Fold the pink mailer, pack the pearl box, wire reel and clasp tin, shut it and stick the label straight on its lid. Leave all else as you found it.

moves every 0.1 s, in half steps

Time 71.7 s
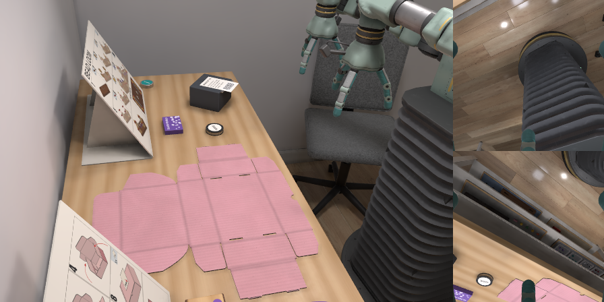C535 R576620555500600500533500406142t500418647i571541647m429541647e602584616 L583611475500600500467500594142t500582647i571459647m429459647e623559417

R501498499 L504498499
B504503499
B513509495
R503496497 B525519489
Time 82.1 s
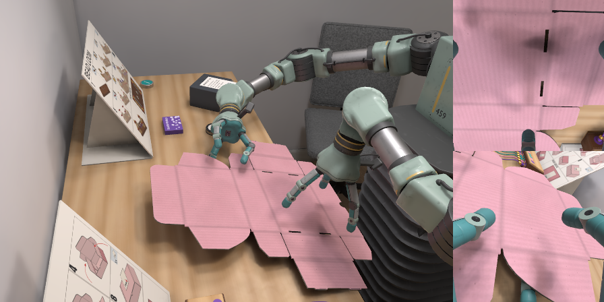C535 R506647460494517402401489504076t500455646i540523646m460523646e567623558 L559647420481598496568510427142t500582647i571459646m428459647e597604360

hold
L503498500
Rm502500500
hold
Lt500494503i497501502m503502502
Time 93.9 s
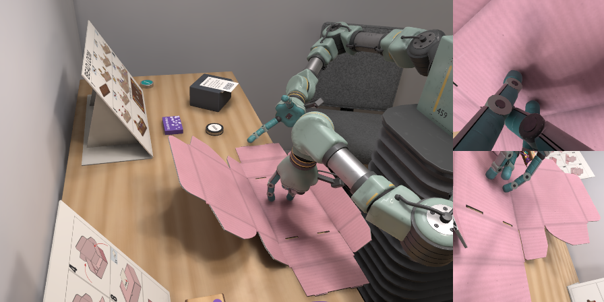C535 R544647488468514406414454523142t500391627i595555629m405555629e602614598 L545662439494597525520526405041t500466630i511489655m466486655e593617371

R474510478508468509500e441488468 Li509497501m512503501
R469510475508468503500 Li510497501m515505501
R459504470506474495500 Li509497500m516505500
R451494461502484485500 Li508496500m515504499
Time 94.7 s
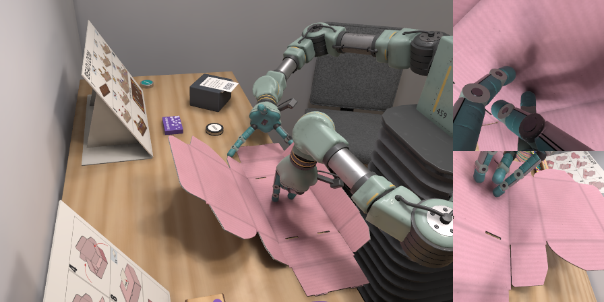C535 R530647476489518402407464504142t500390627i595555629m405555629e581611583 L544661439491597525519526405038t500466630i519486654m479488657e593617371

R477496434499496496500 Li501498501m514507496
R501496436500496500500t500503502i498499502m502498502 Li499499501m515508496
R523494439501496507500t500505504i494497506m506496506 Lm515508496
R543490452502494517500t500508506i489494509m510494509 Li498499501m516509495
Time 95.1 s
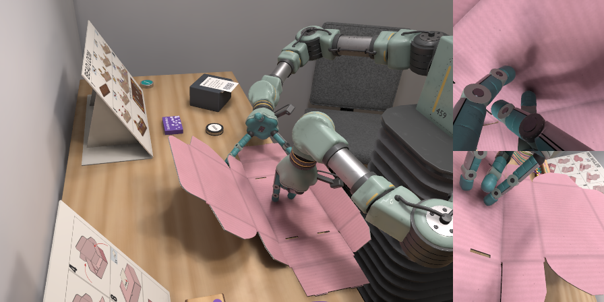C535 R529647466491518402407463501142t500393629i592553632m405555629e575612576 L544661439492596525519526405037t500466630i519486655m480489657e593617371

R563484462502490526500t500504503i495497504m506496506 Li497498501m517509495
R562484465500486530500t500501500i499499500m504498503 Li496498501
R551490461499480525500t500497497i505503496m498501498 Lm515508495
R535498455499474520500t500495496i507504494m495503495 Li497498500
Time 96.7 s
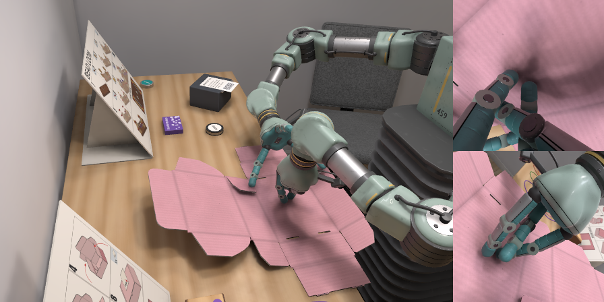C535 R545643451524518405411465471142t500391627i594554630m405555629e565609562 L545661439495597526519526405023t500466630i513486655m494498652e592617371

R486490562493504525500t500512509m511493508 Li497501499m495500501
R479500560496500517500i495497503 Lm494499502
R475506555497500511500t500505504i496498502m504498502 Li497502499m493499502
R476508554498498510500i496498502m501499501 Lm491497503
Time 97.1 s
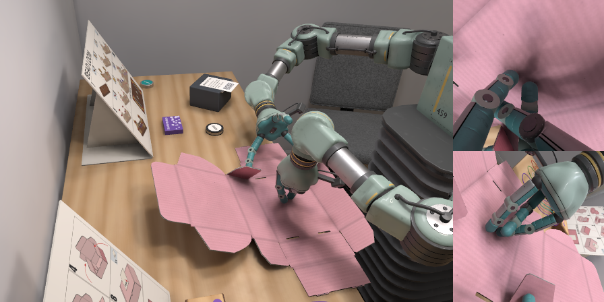C535 R542643461521518404415454473142t500403636i587550634m416549636e569608569 L545661439494597525519526405023t500466630i513486655m494498652e592617371

R476508554497498508500t500498499i499500501m501499501 Li496503499m489496504
R478502556498498507500t500507504i489494507m512493508 Lm488495504
R479494560t500516507i478488511m524486511 Lm487495504
R481486566t500518508i477486511m524486510 Li497503499
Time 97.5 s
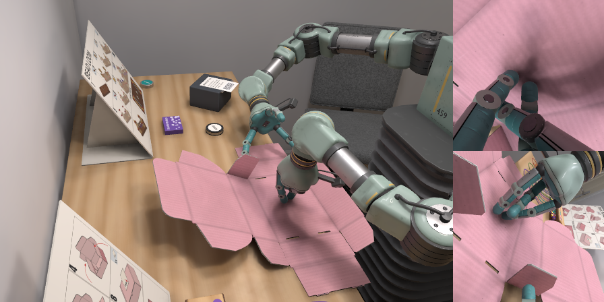C535 R538643471522517404417451473142t500413641i573542643m430540645e572609573 L545661439494597525520526405023t500466630i513486655m494498652e592617371

R481482569t500494497i506503496m490505494 Lm486493504
R485482560505496506500i515508493m481511491 L499514499496496498500i497504499m484492505
R490486539513488518500 L496492498497492497500m482491505
R496486520523478528500 L493468495499490499500m481490505
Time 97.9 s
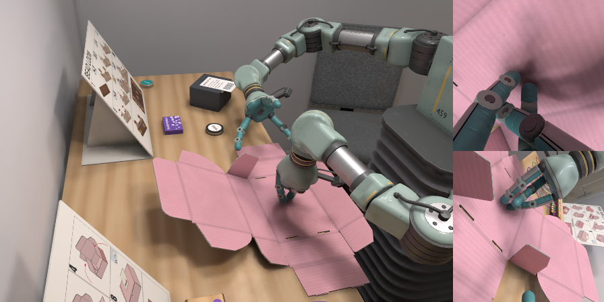C535 R535641481524522406421448468142t500404637i583548638m417548638e575605577 L545661439495597524522525406026t500466630i511489655m487494655e592617372

R502488509527474532500 L495442488500490500500i499502500m480491505
R505484506530472535500 L504418478499492501500i502499501m495497501
R508486509530474535500 L513406464499496501500i502498501m506502499
R507486507528474537500 L521410451504494502500m510504498
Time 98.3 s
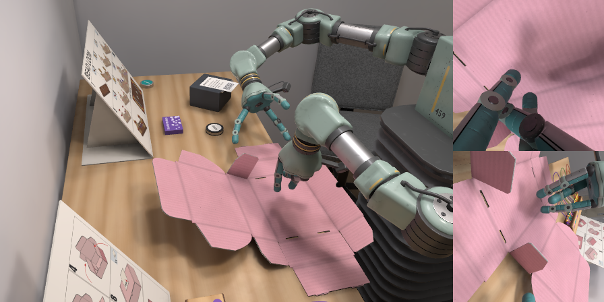C535 R536640483531543415440440447142t500403637i584548637m416549637e572597575 L545648435493597523526524406034t500466630i512488656m479489657e592609369

R505488509528474534500 L525424439515488502500m508503499
R504488507528472534500 L533448426531476501500m504502499
R504488507528472534500 L542474416548464502500
R505488506530472535500 L551492407561454504500
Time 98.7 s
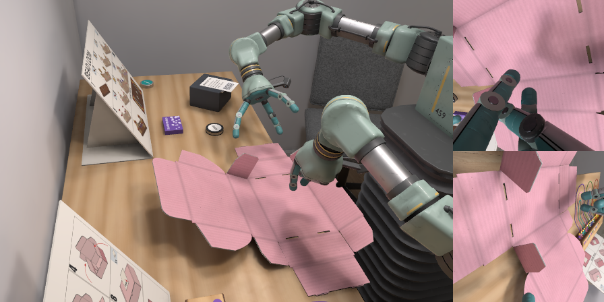C535 R536639485533563429462440429142t500403637i584548637m416549637e570589572 L550640424487591540538542418029t500466630i512488656m485492655e601610356

R505488506530474535500 L558500404568448506500
R505486506530474535500 L559500405569448505500
R507488507528474534500 L558502406569448505500e679604432
R505488509528474534500 L558504409569448505500e679592453
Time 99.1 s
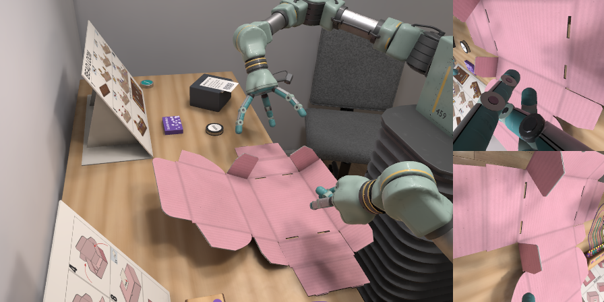C535 R537638487528580446486448416142t500403637i584548637m416549637e569580569 L559639408468568566556570456030t500466630i512488656m485492655e629631340

R505490509527474532500 L556504411566448504500e689576463
R505490509525474534500 L556504413566450504500e687548470
R505490509525474534500 L553502416565452506500e684516476
R505490509524476532500 L553504419564452504500e675498484
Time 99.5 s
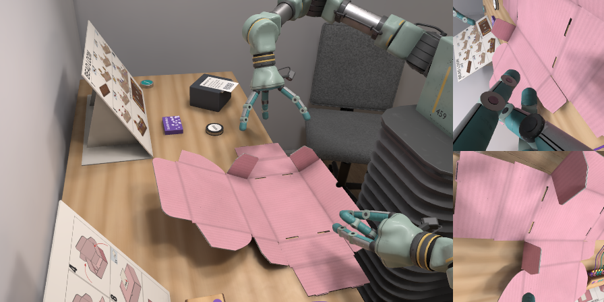C535 R537637489518591463509461408142t500403637i584548637m416549637e569573566 L568639394445538574560580504030t500466630i512488656m485492655e662640334

R507490507526476531500 L552502423562452506500e657498500
R505494509524478529500 L547504427558454504500e636520522
R504494507519484521500 L533504448541468503500e591528528
L518502473523482501500
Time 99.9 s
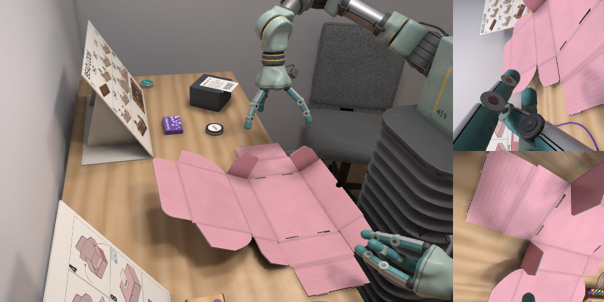C535 R537636490506597476525476406142t500403637i584548637m416549637e570566563 L575639382427515567553574541030t500466630i512488656m485492655e686641336

hold
hold
R501500501
hold
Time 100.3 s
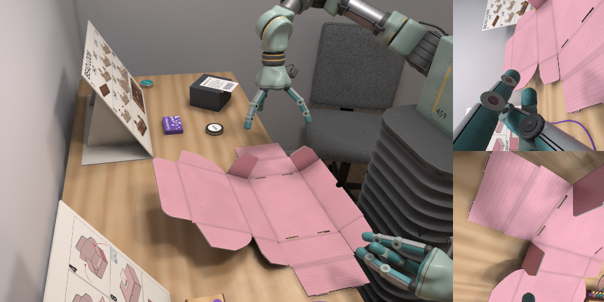C535 R537636490506597477525476406142t500403637i584548637m416549637e570565563 L575639381426514566552573543030t500466630i512488656m485492655e688642337

hold
R504498502
R506498503 L504498504
hold
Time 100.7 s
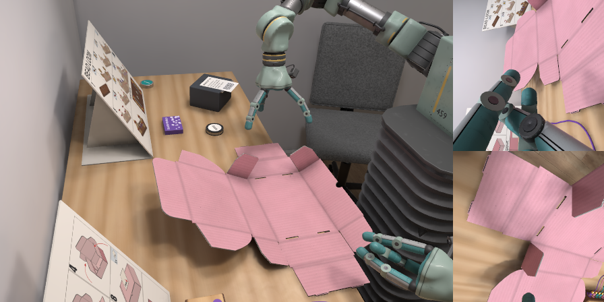C535 R537636490506597477525476406142t500403637i584548637m416549637e570565563 L575639382426514566552573543030t500466630i512488656m485492655e688642337

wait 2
L501498501
Rt500507505i494497505m506496505
Rt500539518i475488515m525485515
Rt500572519i452476519m546473519
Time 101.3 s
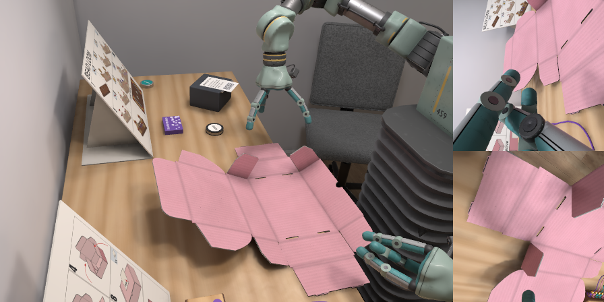C535 R537636490506597477525476406142t500414644i578545642m422545642e570565563 L575640382426514566552573543030t500466630i512488656m485492655e688642337

Rt500595503i439469513m559465514
Rt500592479i454477506m545474506
Rt500561475m525485501
Ri491495500
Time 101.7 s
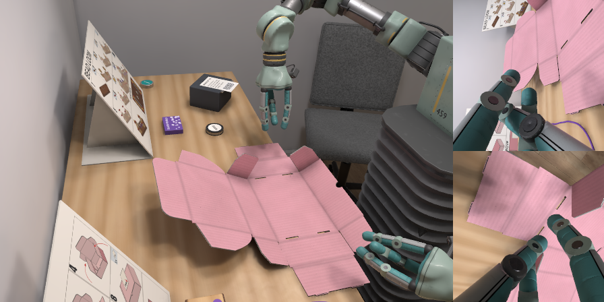C535 R537636490506597477525476406035t500522639i522517657m476513657e570565563 L575640382426514566552573543030t500466630i512488656m485492655e688642337

Rt500511491i493496499m508495498
Ri493496499
Lt500513510i510495501m491495501
Rt500501499 Lt500546524i536481500m465480500
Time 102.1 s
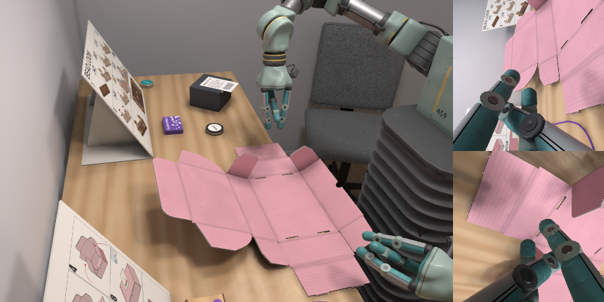C535 R537636490506597477525476406031t500533630i514513656m484508655e570565563 L575640382426514566552573543030t500469632i514487656m483491655e688642337

Lt500578525i564467488m438464488
Lt500599506i568465477m434461477
Lt500600475i553473472m449470472
hold
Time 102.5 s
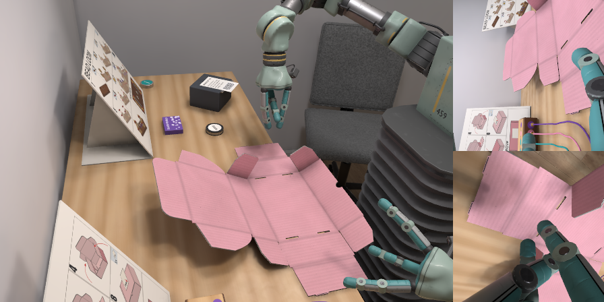C535 R537636490506597477525476406030t500534630i513512656m485508655e570565563 L575640382426514566552573543142t500575650i582452640m416452640e688642337

Lt500533479
Lt500510491
R503496500
R506500471
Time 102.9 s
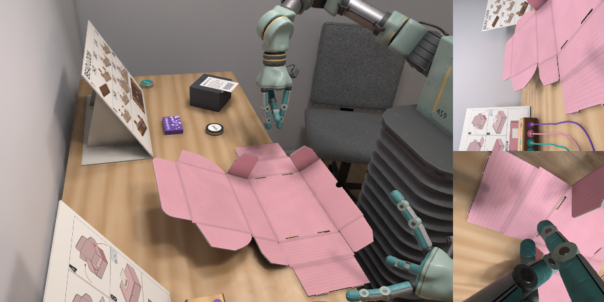C535 R537636490506597477525476406030t500534630i513512656m485508655e570565563 L575640382426514566552573543142t500608628i595445629m405445629e688642337

R507506428e470492438
R509512389
R509514373
R510514369
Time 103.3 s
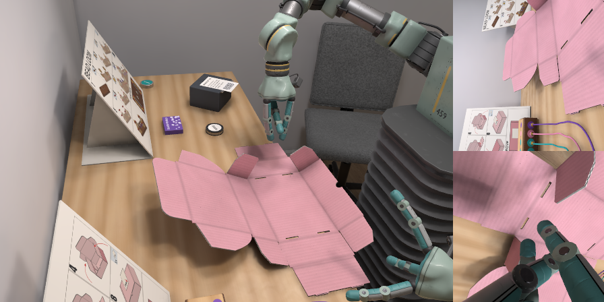C535 R539638475506597477525477406030t500534630i513512656m485508655e564564551 L575640382426514566552573543142t500609627i595445629m405445629e688642337

R510514372
R513522377
R516534385
R520554392
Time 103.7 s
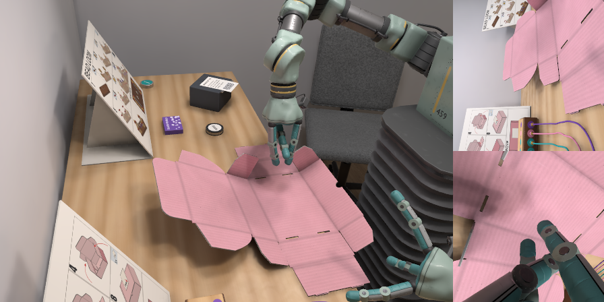C535 R541642453506597478525477406030t500534630i513512656m485508655e559566531 L575640382426514566552573543142t500609627i595445629m405445629e688642337

R523568401
R520576427
R513574461
R505562487
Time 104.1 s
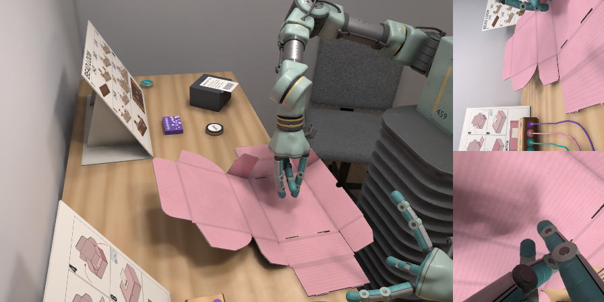C535 R544654439507597478525477406030t500534630i513512656m485508655e555574518 L575640382426514566552573543142t500609627i595445629m405445629e688642337

R501550501
R501542504
R503538503
R503530503
